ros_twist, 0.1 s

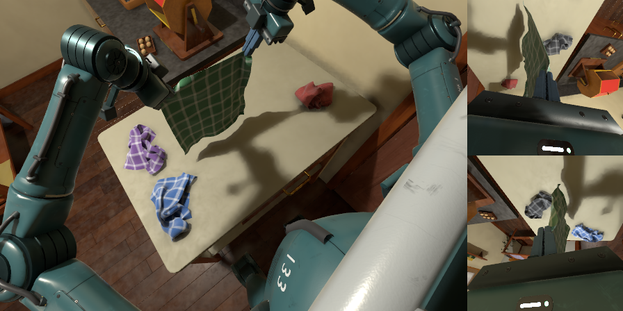R 550 -184 1125, 32 34 -88, -95 8 -31, 1. L 554 44 1130, 34 -34 -88, 94 9 33, 2. Base. Camera 153 85 1505, 41 -17 -90, -56 -83 -9

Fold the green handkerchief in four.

right_twist: {linear: {x: -0.011, y: -0.040, z: -0.036}, angular: {x: -0.02, y: 0.07, z: 0.00}}
right_gripper: {position: 0.000}
left_twist: {linear: {x: -0.011, y: -0.049, z: -0.036}, angular: {x: 0.02, y: 0.04, z: 0.01}}
left_gripper: {position: 0.000}
cmd_vel: {linear: {x: 0.000, y: 0.000}, angular: {z: 0.00}}
